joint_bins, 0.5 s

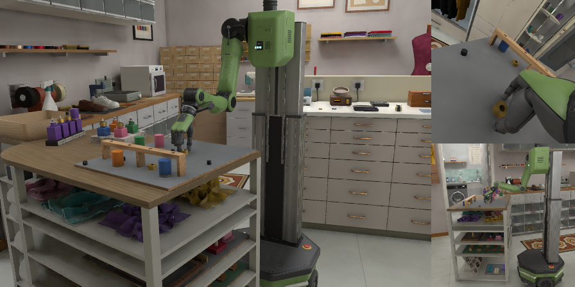R joints 14 0 93 -70 -1, 565 -154 907, 0 0 -100, 100 1 0, 29, tips 15 17 124, 15 77 126, 6 44 74, -10 40 66. Torso joints 825. Base. Camera 1714 593 1260, -86 -46 -24, -47 89 -2

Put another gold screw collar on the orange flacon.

128 128 128 129 128 37 128 138 128 128 118 128 128 128 128 128 128 128 128 128 128 128
